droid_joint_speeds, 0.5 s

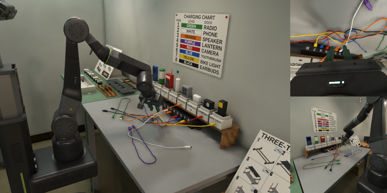R joints 12 19 98 35 45 -69, 517 -63 106, 46 31 -83, -58 82 -1, 28. Torso joints 325. Base. Camera -68 -1038 610, 44 82 -36, 88 -47 1

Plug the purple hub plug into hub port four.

[0.29, 0.00, 0.28, 0.22, 0.52, -1.36, 0.74, 0.000, 0.000, 0.000, 0.000]
